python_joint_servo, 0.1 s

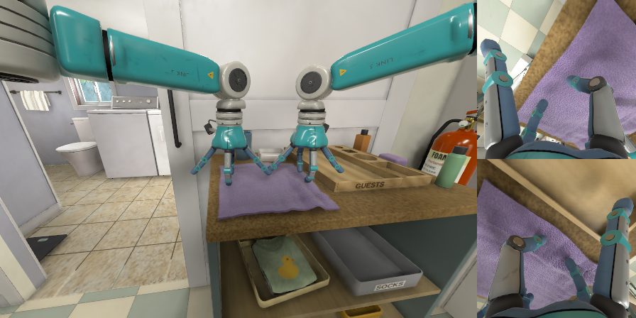R joints 88 40 -91 73 -82 75 53, 550 -181 29, 0 -2 -100, -100 7 0, 44, tips 0 -29 123, 92 0 112, 0 29 123, -92 0 112. L joints 87 14 -76 55 -93 84 53, 536 13 30, 0 1 -100, 100 -7 -1, 44, tips 0 29 123, 92 0 112, 0 -29 123, -96 0 109. Torso joints 434. Base. Head -1 20. Camera 170 -2 207, 94 -2 -34, -2 -100 0
right.servo_j([1.537, 0.694, -1.586, 1.273, -1.426, 1.303, 0.924])
right.gripper.move(0.044)
right.move_thumb(0.000, -0.029, 0.123)
right.move_index(0.092, 0.000, 0.112)
right.move_middle(0.000, 0.029, 0.123)
right.move_ring(-0.092, 0.000, 0.112)
left.servo_j([1.513, 0.242, -1.334, 0.953, -1.619, 1.473, 0.929])
left.gripper.move(0.044)
left.move_thumb(0.000, 0.029, 0.123)
left.move_index(0.092, 0.000, 0.112)
left.move_middle(0.000, -0.029, 0.123)
left.move_ring(-0.096, 0.000, 0.109)
torso.move(0.434)
base.move(0.000, 0.000, 0.000)
head.move(-0.019, 0.349)

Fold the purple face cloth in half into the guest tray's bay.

right.servo_j([1.526, 0.687, -1.590, 1.269, -1.434, 1.291, 0.926])
right.move_thumb(0.000, -0.028, 0.123)
right.move_index(0.096, 0.000, 0.108)
right.move_ring(-0.095, 0.000, 0.109)
left.servo_j([1.502, 0.238, -1.339, 0.950, -1.626, 1.462, 0.927])
left.move_thumb(0.000, 0.029, 0.124)
left.move_index(0.096, 0.000, 0.108)
head.move(-0.020, 0.349)
